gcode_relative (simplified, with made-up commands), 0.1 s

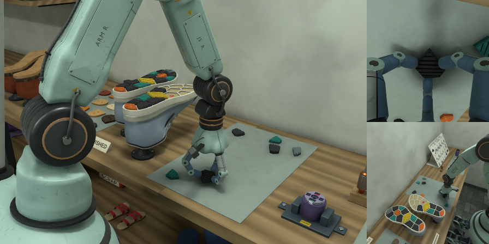R 317 -77 13, -1 0 -100, 25 97 0, 38, tips 0 -26 133, 23 14 132, -24 13 132. Base. Camera -301 -620 542, 63 66 -41, 72 -70 0

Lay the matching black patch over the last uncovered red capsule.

G91 G1 X1.9 Y4.6 Z18.0 A0.0 B0.0 C1.4 S22.7
